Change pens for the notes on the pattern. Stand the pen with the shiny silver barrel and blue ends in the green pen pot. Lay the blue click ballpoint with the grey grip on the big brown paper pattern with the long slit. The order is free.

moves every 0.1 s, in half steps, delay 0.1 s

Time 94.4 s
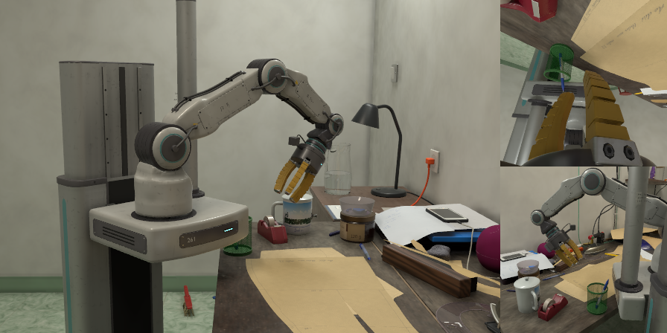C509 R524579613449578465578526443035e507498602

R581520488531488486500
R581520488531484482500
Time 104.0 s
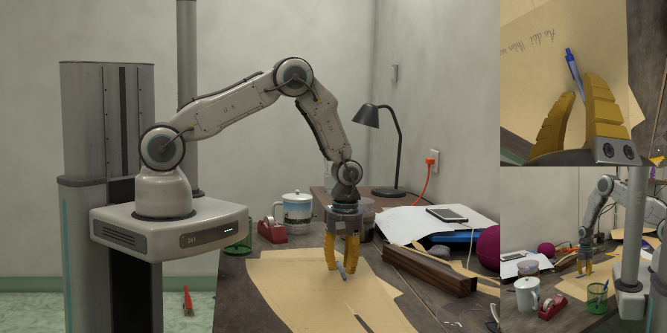C509 R555615571500600500600500498031e520499567

R481418497500500500529
R476412496
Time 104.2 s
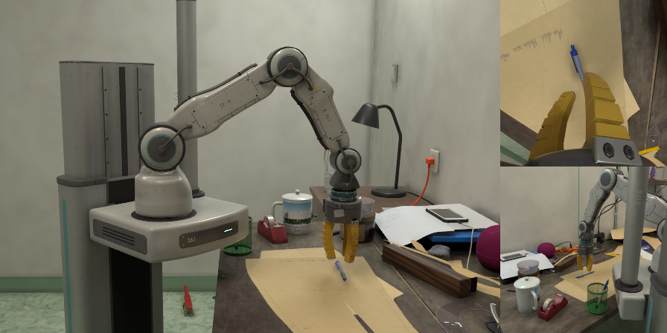C509 R554607571500600500600500498031e517493566

R474414496500500500538
R474424496
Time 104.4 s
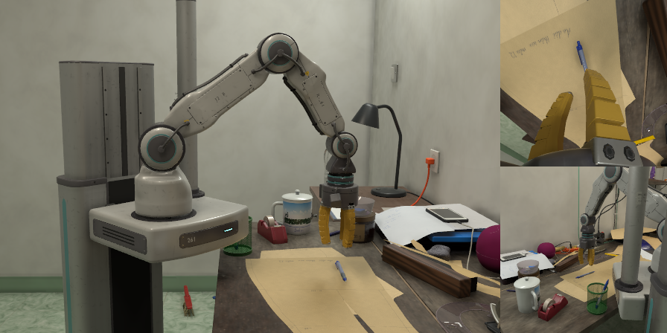C509 R551598570500600500600500498045e512486566

R481438497
R489464497
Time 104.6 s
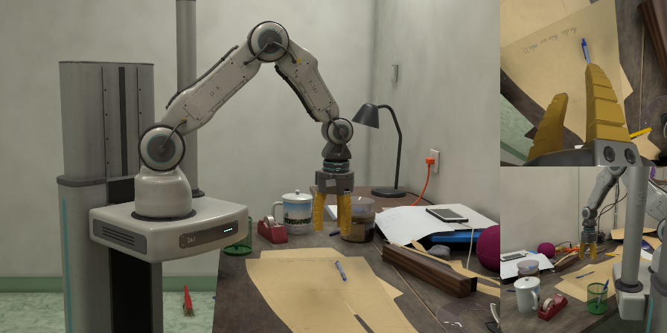C509 R549590570501600500600499498062e506479565

R495488497
hold
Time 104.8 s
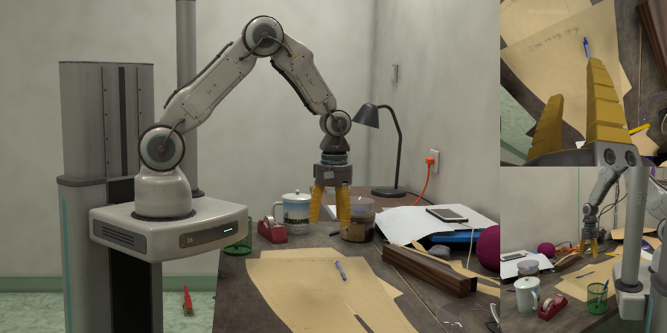C509 R548587570500600500600500498071e503477565

hold
hold
